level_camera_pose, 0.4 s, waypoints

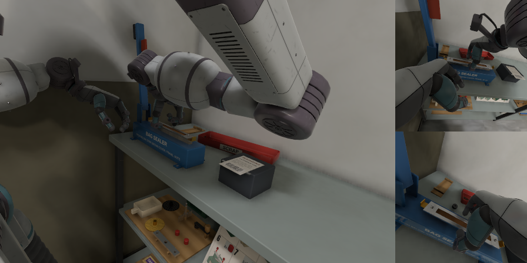R -90 241 815, -2 100 6, 74 -3 67, 28, tips 24 25 133, 25 92 135, 9 54 93. L -255 228 737, 53 70 -47, -58 -11 -81, 30, tips 21 -33 153, 30 -83 155, 6 -83 155. Base. Camera 334, 3 29 96, 99 -10 0
R477560454498600506574497567028t500500500i500500500m500500500 L436557434553570453442489419030t500500500i500500500m500500500 B500500500

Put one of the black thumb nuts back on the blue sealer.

R477553454499600506572497569028 L436557434553570453442489419031
